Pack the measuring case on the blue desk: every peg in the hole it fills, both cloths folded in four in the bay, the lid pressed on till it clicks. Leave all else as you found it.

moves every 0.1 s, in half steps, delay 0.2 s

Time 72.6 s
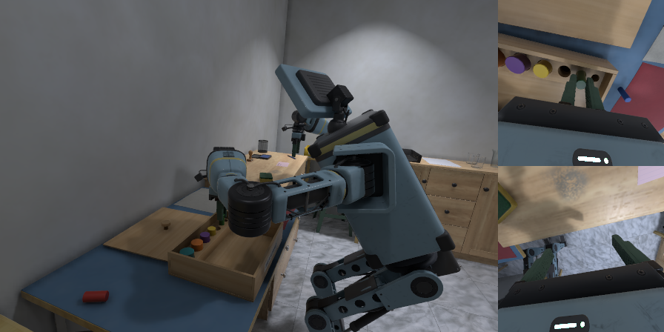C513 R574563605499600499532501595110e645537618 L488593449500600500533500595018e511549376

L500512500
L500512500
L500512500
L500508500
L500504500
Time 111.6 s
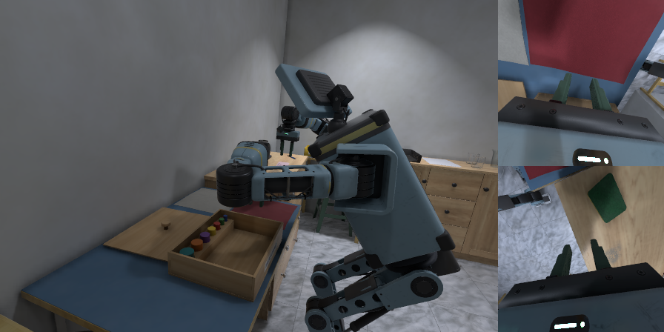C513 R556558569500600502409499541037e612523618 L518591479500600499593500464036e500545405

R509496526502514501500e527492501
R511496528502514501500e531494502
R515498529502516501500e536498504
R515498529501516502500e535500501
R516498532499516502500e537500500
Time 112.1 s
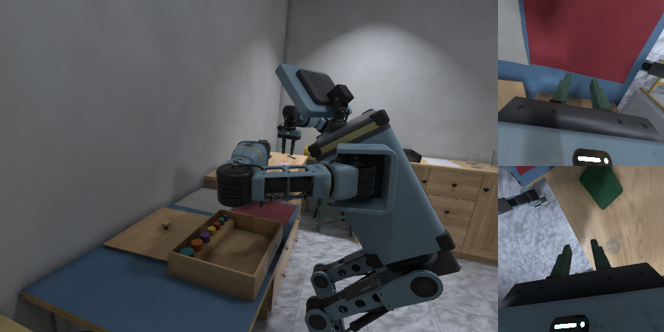C513 R559557576500600503414498551037e619521618 L518591479500600499593500464036e500545405

R516498532499516502500e539506503
R519500530498518501500e539506501
R519504528495518503500e539514501
R519504528495518503500e537516500
R520506526495518503500e537520500
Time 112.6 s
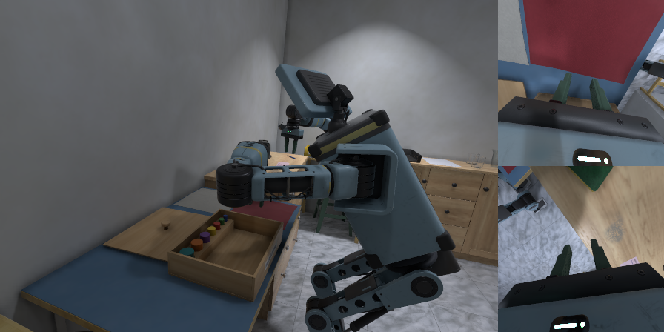C513 R564557585498600502424497565037e632523618 L518592479500600499593500464036e500545405

R518508524493518504500e535526500
R515512519491518504500e535528500
R514514516489516503500e532530498
R511516513486514504500e527540499
R508518508486514504500e523542500
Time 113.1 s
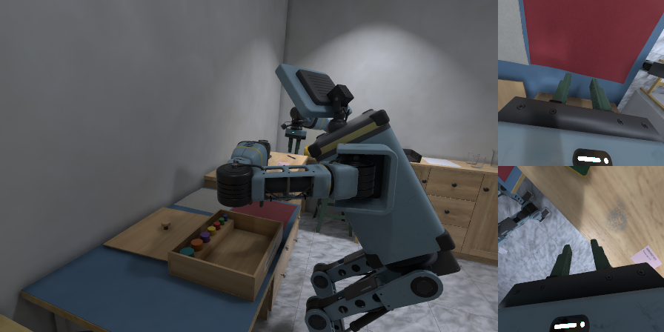C513 R569559591495600496436500577037e641530618 L518592479500600499593500464036e500546405

R505520504486512504500e517540499
R502522499484510504500e511546499 Le501500498
R498522493482508503500e505550497
R491522487482506505500e494554498
R486524482482502503500e490550499
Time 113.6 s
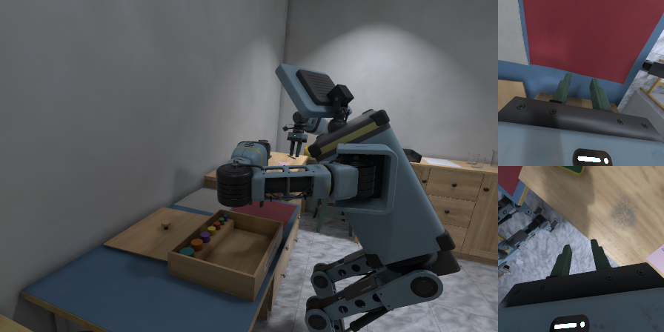C513 R570564592489598483445508583037e645542618 L518592479500600499593500464036e500545405

R482522476484500504500e482550499
R477518471484498504500e475550499
R474516466484496504500e465548499
R472512461484494504500e461544497
R469510456486492504500e457542496
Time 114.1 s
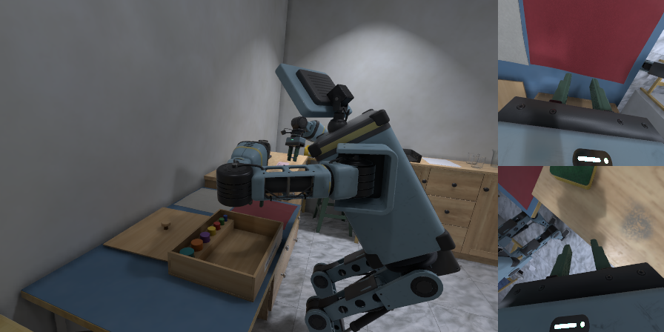C513 R566569587485594470445518582037e642553617 L518592479500600499593500464036e500545405

R465506453488490505500e449536496
R465502449489486503500e443528496
R465500447491484502500e438518497
R468496445493484502500e437516495
R468494443497484503500e434512492
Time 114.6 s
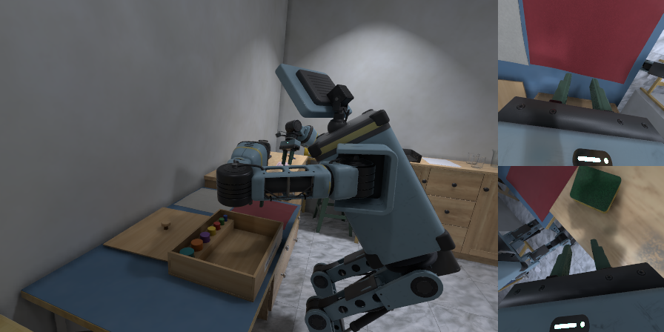C513 R556571574486589456437526573037e625564617 L518591479500600499593500464036e500545405

R470492444499484504500e436500492
R473490442499482502500e434494492
R474488443502482501500e430490489
R478488444506482502500e436482490
R482488447508482502500e439476489
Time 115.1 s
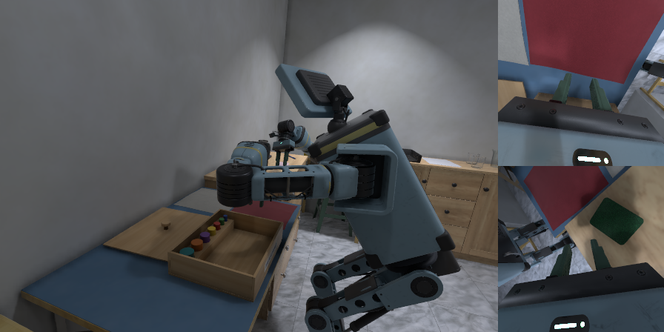C513 R549570561491588453427526563037e611565616 L518592479500600499593500464036e500545405

R485488450510482503500e439472487
R486488453510484501500e442468486
R488490455512484501500e446464485
R490492460514484502500e450460484
R494492463514486502500e456460486
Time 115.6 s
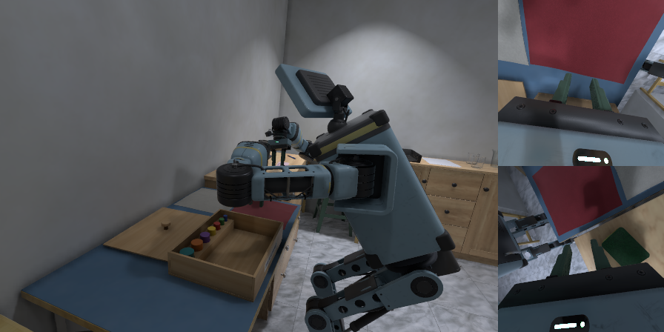C513 R544567547498591459417521552037e593558613 L518592479500600499593500464036e500545405

R495492467514488502500e459458484
R495494472516490502500e463458483
R496494476516490502500e464458480
R496496478516492500500e469456483
R497498482516492500500e472458482
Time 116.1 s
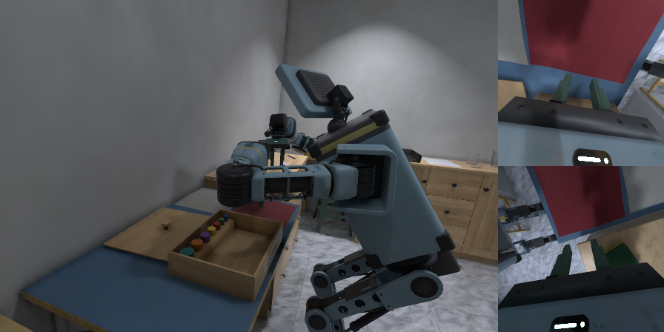C513 R541565536501596474410512543037e579545607 L518591479500600499593500464036e500545405

R497496487514494502500e476462481
R499498489514494502500e482464484
R498498491514496502500e483466485
R498498491512496503500e487466486
R497498495512496503500e491470489
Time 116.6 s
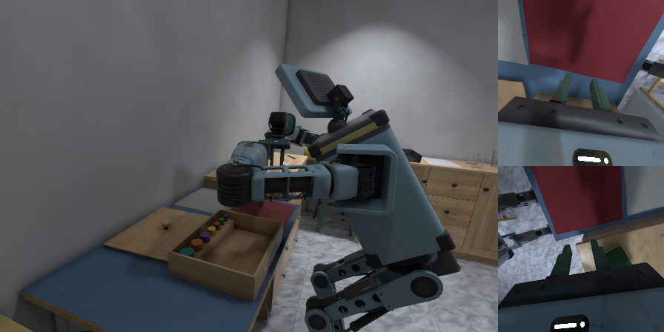C513 R541564532502599488408506538037e573534603 L518591479500600499593500464036e500545405

R499498496510496501500
R499498498508498500500e491480489
R499500498506500500500
R500500500506500502500e497486495
R500500500e499488496
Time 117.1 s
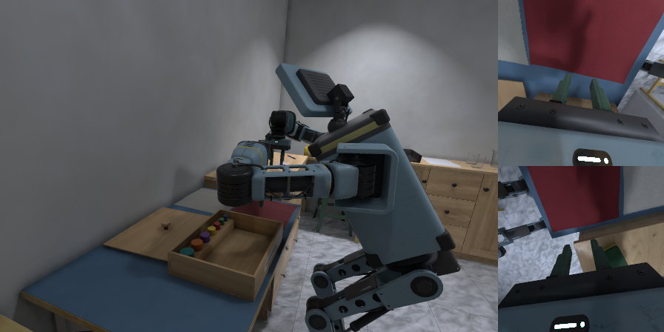C513 R540564531501600497407502536037e571529601 L518592479500600499593500464036e500545405

R500500500502498501500e501490498
Re499496498
hold
hold
hold
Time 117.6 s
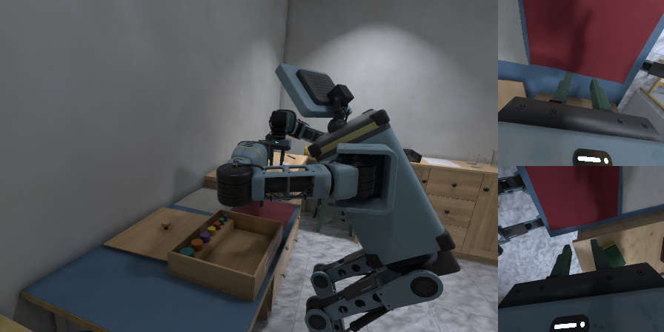C513 R540564531500600500406500535037e570526600 L518591479500600499593500464036e500545405

R499512498
R497530497
R493558494
R492580492
R491590489
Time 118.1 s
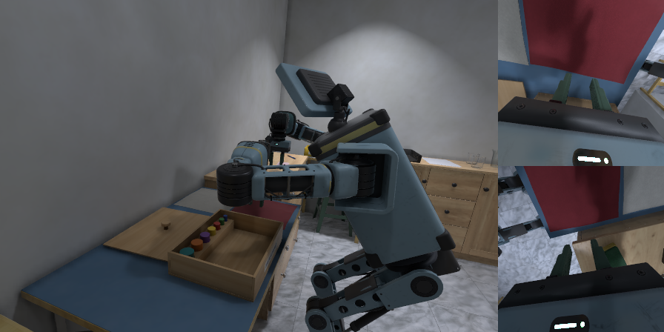C513 R539568531500600500406500535037e569530600 L518592479500600499593500464036e500545405

R491588489499502502500
R494566492e495532496
R497542495e497516497
R499518498
hold
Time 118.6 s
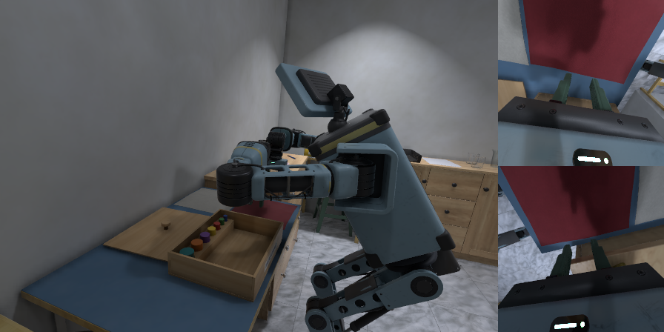C513 R537589528500600500407500536037e568541599 L518592479500600499593500464036e500545405

hold
hold
hold
R500510500 L500510500
R499522502 L502522501
R501540502 L502540501
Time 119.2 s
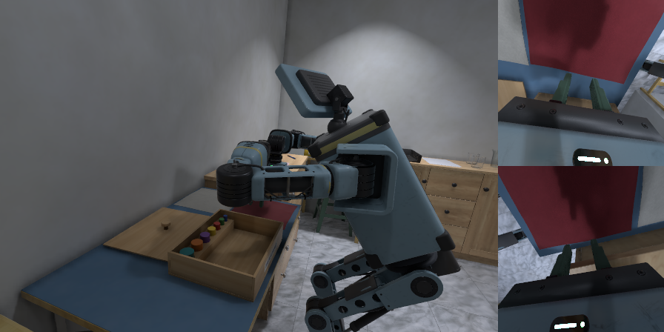C513 R537590528500600500407500536037e568541599 L518592479500600499593500464036e500545405

R501552502500498500500 L504554501502498501500
R501552502 L504552501
R499542502 L502540501
R501530502 L502530501
R499522502 L502524501
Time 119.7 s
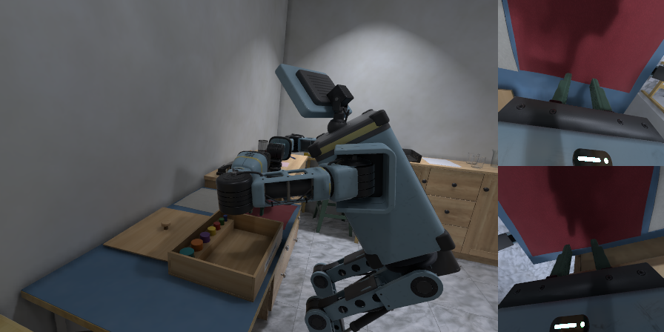C513 R537602529500600500406500535037e569548599 L518603479500600500593500464036e501552404

R500518500 L500518500
R500516500 L498514499
L500508500
hold
hold
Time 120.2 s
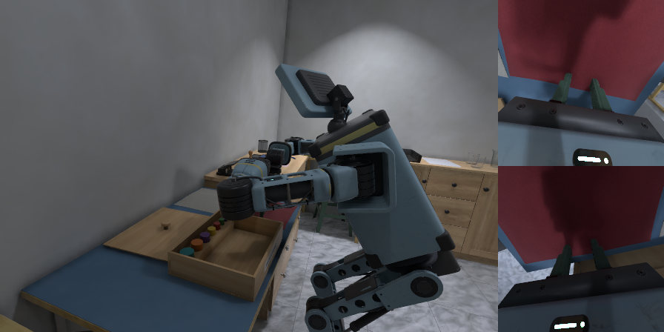C513 R537607529500600500407500535037e569551599 L519608480500600500593500464036e502555404

R500504500
R500506500
R500506500
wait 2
R500508500500500500490 L500508500500500500490
R500508500500500500490 L500508500500500500490
R500508500500500500490 L500508500500500500490
R498506501502500501490 L498508499500500500490
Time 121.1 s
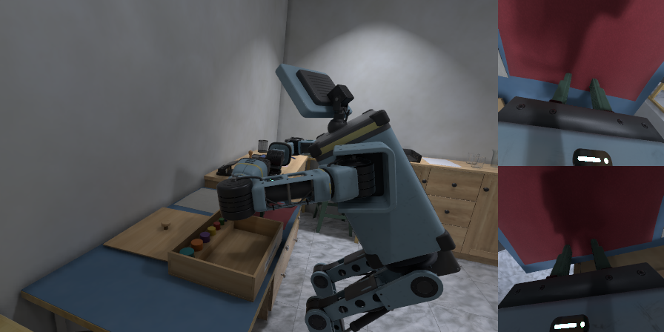C513 R537607529500600500406500535028e569551599 L519608480500600500593500464026e502555404

R498508501502500501490 L498508499500500500490
R500508500500500500492 L498508499500500500492
R500508500500500500492 L500510500500500500493
hold
R498508501500500500495
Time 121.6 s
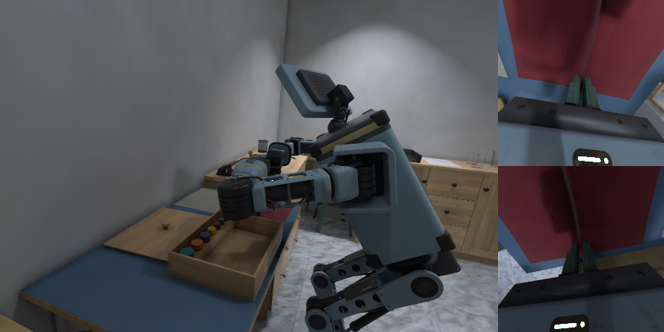C513 R538607529500600500406500535006e569551599 L519608480500600500593500464004e502555404

hold
hold
R500496500 L500498500
R498482501 L500484500
R493460502e498472501 L495460503501500498495e496472501
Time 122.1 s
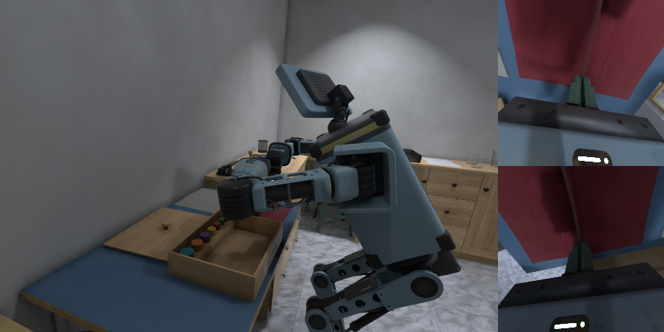C513 R537607529500600500407500535002e569551599 L519608479500600500593500464003e502555405

R489442503e496460501 L486440504
R470430510 L470428510
R454426516 L454426516
R443422519 L443422519
R443424519 L443424519
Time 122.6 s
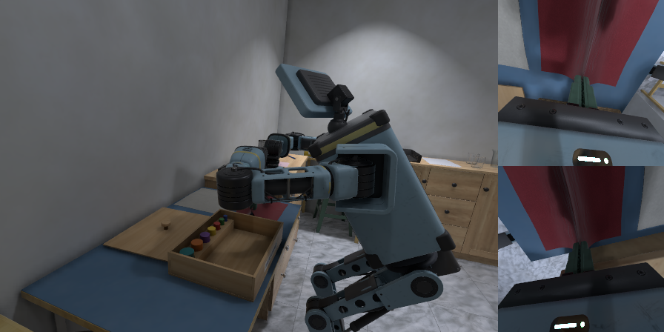C513 R533594531500600500406500535002e568544599 L514594481500600500593500464002e500548405

R454438516 L454436516
R470458512 L470458510
R498494501 L498494501
R526528491 L523528492
R541548487e508518508 L539548486
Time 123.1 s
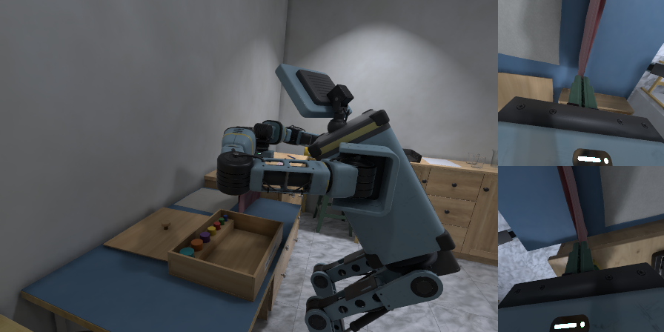C513 R521578535500600500406500535002e566535597 L503579485501600500593499464002e500539410

R544550485 L544550483
R546550484 L548550484e503520482
R546548484 L548550484
R548546484 L549548482
R549546482 L549544482
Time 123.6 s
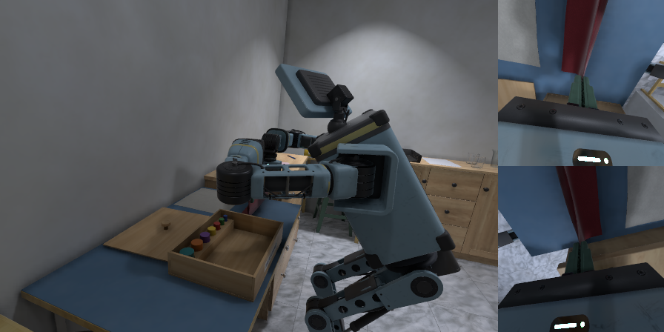C513 R534592530500600500406499535002e568542599 L515592481500600500593500464002e500545406

R546540484 L546538484
R544532485 L544534485
R544528485 L542530485
R542526485e500514500 L541524487
R535520487e499508498 L534518489
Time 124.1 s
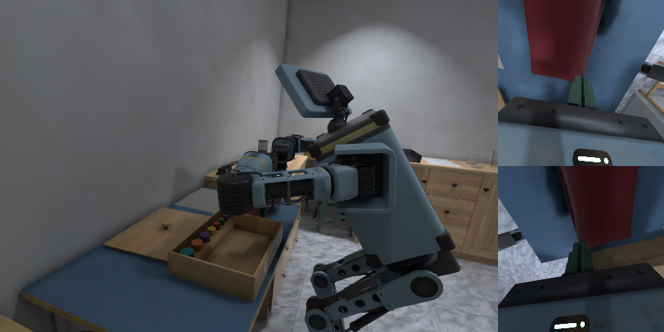C513 R545601526500600500407500535002e569547599 L526602477500600500593500464002e501551404

R526514491 L526514491
R514506496 L514508494
hold
hold
hold
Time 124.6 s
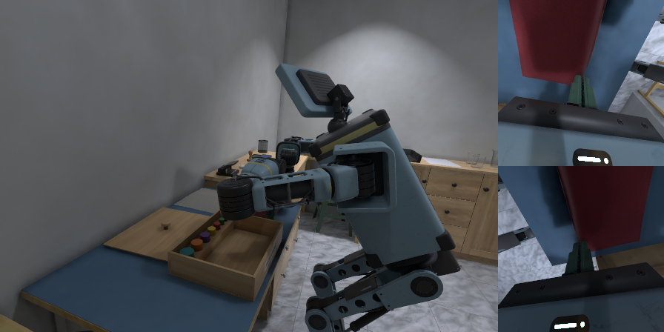C513 R552605523500600500406500535002e568550598 L533605474500600500593500464002e502554404

R500498500500500500523 L500498500500500500523
R500494500 L500494500
R500488500 L500486500
R500482500 L499478502
R498466499 L501462502
R496452501500500500511 L501448504500498500540
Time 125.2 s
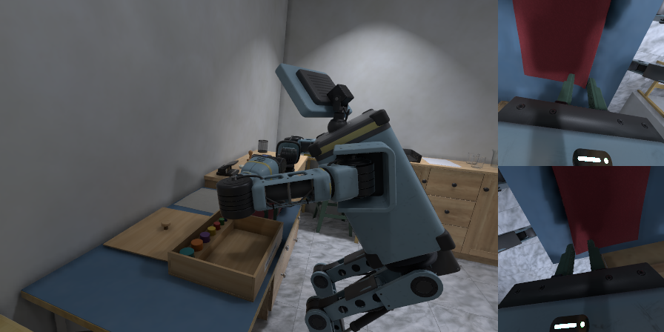C513 R552602524500600500406500535025e568548599 L533602474500600500593500464025e501553404

R484452506 L500456506500494500540
R466464511 L499472510500490500540
R441480519 L501484513500480500526
R420492525 L500488515500470500500e496486515
R409498528 L499492518500466500500
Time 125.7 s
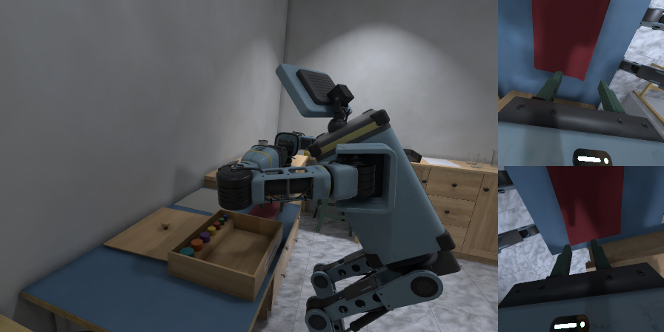C513 R544592526500600500406500535036e568543599 L533593476500600500596500473080e500548407

R405500529500498500500e490494491 L500494521500464500500
R402500531e485492486 L500494521500462500500
R402498531e481494480 L500494523500462500500
R402498531e476496475 L500494523500464500500
R402500531e475496472 L500496523500464500500
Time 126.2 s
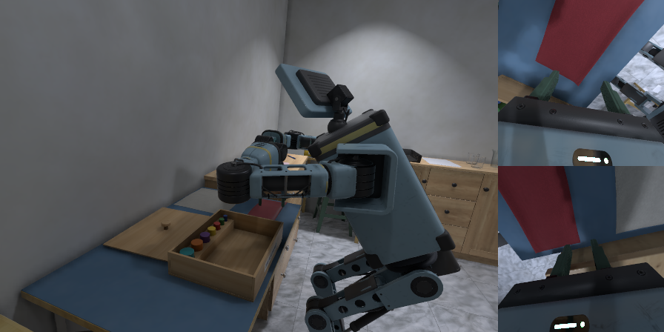C513 R519592535500600500406501535036e565542596 L533591482500600500600500506080e499546413

R402498531 L500494523500464500500
R402498531501498502500 L500494523501464498500
R402500531 L500494523501462498500
R403500529 L500496523500462500500
R409500527500500500500 L502496523500464500500
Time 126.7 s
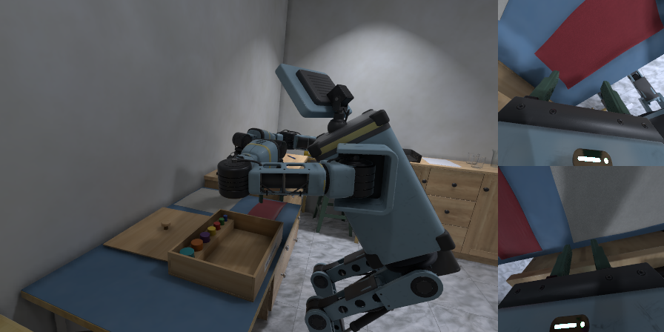C513 R493591544500600500406500534036e557541587 L533590488500600500592500540080e499545419

R420498525 L502496523500464500500
R441498517 L500494523500464500500
R464500511501498502500 L500494523500464500500
R484500506 L500494521500464500500
L500494523500462500500
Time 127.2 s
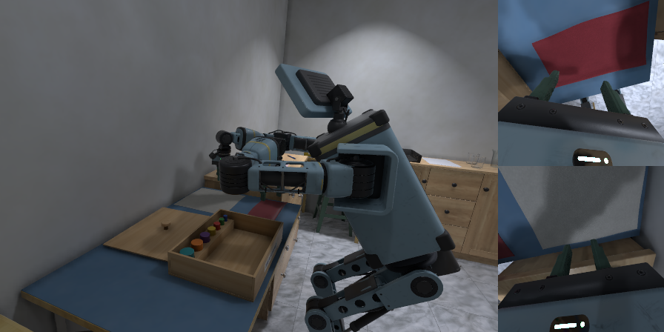C513 R476591549501600499406501534036e549540574 L533588493500600500575500566080e500544425

R498500499 L500494523500462500500e501490519
L500496523500464500500e501488519
L500496521500466500500
L501496519502470501500
L501496513502478501500
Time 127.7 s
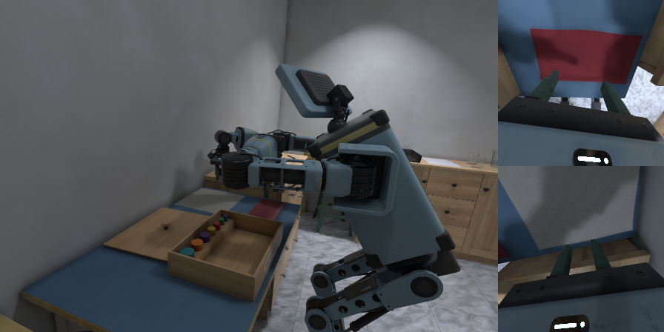C513 R474591550500600500406500533036e548540572 L534587499500600499549500587080e500542430

L500498508500486500500
hold
hold
L500500500
hold
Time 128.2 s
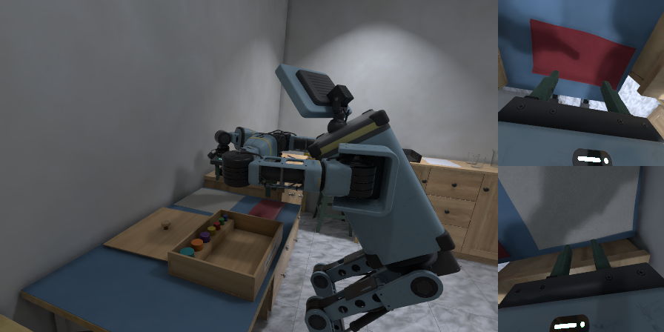C513 R474591550500600500406500533036e548540572 L534586502500600500535500594080e501542433

hold
L498512501
L494526500
L489550501
L485568502
L485568502
L487558503
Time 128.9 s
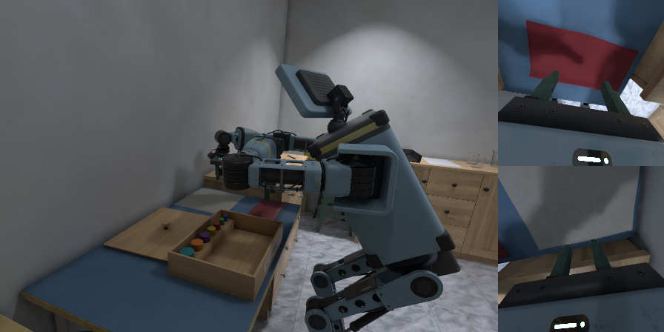C513 R474591550500600500406500533036e548540572 L533592502500600500535500594080e501545433

L494542500
L498528501
L498520499
L498516499
L500510500
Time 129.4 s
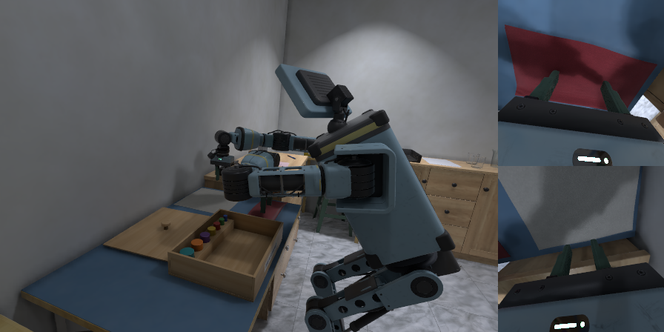C513 R474591550500600500406500533036e548540572 L530606503500600500535500594080e501554431

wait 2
L500504500
L500506500500500500490
L500508500
L500508500500500500490
L500508500500500500490
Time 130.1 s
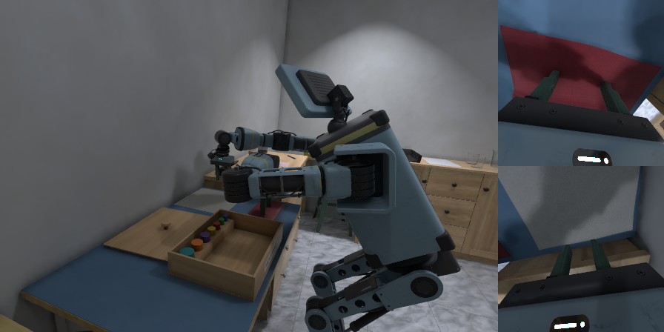C513 R474591550500600500406500533036e548540572 L530608503500600500535501594072e501554431

L500506500500500500490
L500508500501500498490
L500508500501500498490
R500500500 L500508500500500500490
Re500492500 L502506501500500500490
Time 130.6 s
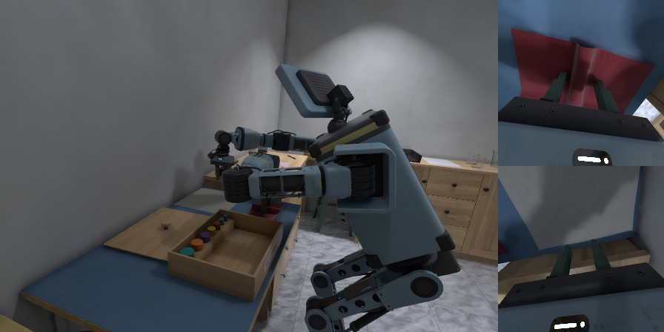C513 R474591550500600500406500533036e548540572 L530608503500600500535500594050e501554431

L502508501500500500490
L502508501500500500490
L501508498500500500490
L501506498501500498490
L500508500501500498490
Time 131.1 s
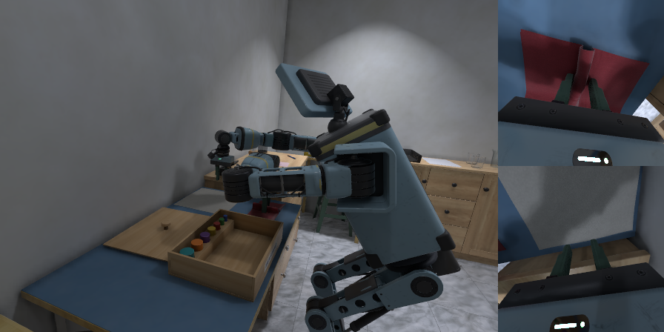C513 R475591550500600500406500533036e548539573 L530608503499600500535500594025e502554431

L500508500500500500490
L500508500500500500493
L500508500500500500494
hold
hold
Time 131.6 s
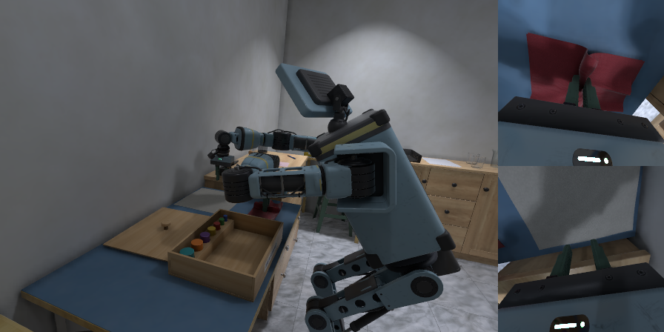C513 R475591550500600500406500533036e548539573 L530608503500600500535500594009e502554431

hold
L502506501
hold
hold
hold
L500504500
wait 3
L500492500
L500476500
L500456500e494470498
L502440499
L500424500
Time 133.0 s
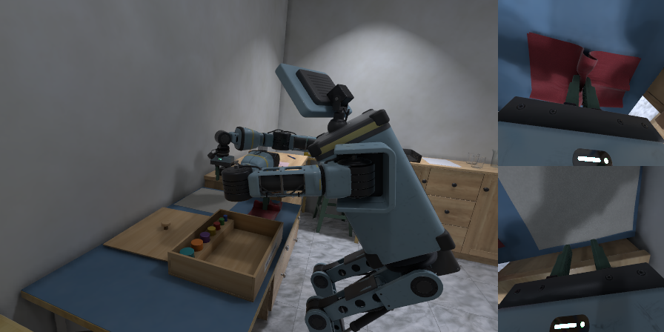C513 R474591550500600500406500533036e548539573 L530604503500600500535500594008e501553431

L499412502
L500402500500498500500
L502398501e500434506
L501398498500498500500e503412497
L498400493e507412491
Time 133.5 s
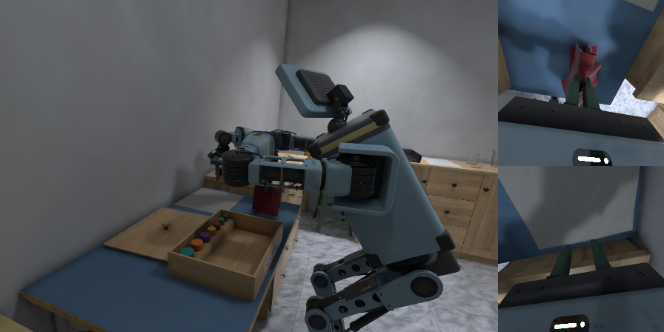C513 R474591550500600500406500533036e548540573 L530582503500600500534500594008e500541432

L494420476e508424471
L490444456501498498500e506444450
L483470429e500478425
L478486409e499500406
L477500398498500499500e502514397
